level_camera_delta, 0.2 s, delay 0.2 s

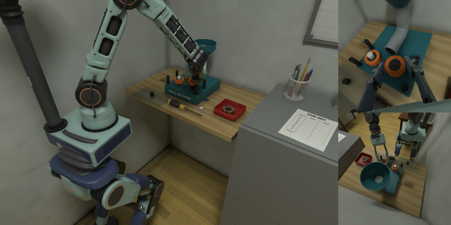R 113 508 1035, 3 68 73, 100 -1 -3, 54. Base. Camera 1425, -1 57 82, 100 2 0

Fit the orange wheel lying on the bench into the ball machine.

R500510500500500500491
